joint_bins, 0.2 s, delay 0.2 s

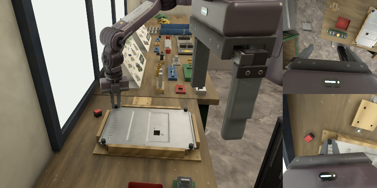R joints 90 35 -118 75 -63 6 -146, 548 -241 903, 1 0 -100, -99 -15 -1, 13. L joints -2 138 18 117 -74 48 134, 387 324 1250, 0 0 -100, 0 -100 0, 110. Torso joints 822. Base. Camera 493 560 1391, -6 -87 -48, -100 7 -1

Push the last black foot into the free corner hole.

129 129 128 129 127 128 128 1 128 128 128 128 128 128 128 255 128 128 128 128
